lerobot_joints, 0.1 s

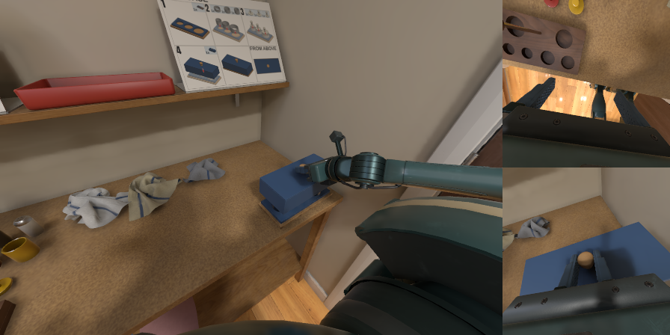R joints 77 113 -92 137 -147 33 -118, 401 -433 192, 85 -7 -53, -9 -100 0, 27. L joints 124 69 -108 113 107 -98 44, 388 319 258, 0 0 -100, 0 -100 0, 110. Torso joints 335. Base. Head -32 36. Camera 104 -46 520, 69 -43 -58, -52 -85 0
{"right_j1.pos": 77.0, "right_j2.pos": 112.6, "right_j3.pos": -91.8, "right_j4.pos": 136.9, "right_j5.pos": -147.2, "right_j6.pos": 33.3, "right_j7.pos": -117.6, "right_grip.pos": 24, "left_j1.pos": 124.2, "left_j2.pos": 68.7, "left_j3.pos": -108.1, "left_j4.pos": 113.3, "left_j5.pos": 106.6, "left_j6.pos": -98.0, "left_j7.pos": 43.9, "left_grip.pos": 100, "t1.pos": 335.3, "forward.pos": 0.0, "left.pos": 0.0, "turn_left.pos": 0.0, "pan.pos": -31.6, "tilt.pos": 35.5}

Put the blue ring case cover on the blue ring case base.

{"right_j1.pos": 77.7, "right_j2.pos": 112.0, "right_j3.pos": -94.7, "right_j4.pos": 136.5, "right_j5.pos": -151.2, "right_j6.pos": 32.7, "right_j7.pos": -115.1, "right_grip.pos": 18, "left_j1.pos": 124.2, "left_j2.pos": 68.7, "left_j3.pos": -108.1, "left_j4.pos": 113.4, "left_j5.pos": 106.6, "left_j6.pos": -98.0, "left_j7.pos": 43.9, "left_grip.pos": 100, "t1.pos": 335.4, "forward.pos": 0.2, "left.pos": 0.0, "turn_left.pos": 0.0, "pan.pos": -31.5, "tilt.pos": 35.6}
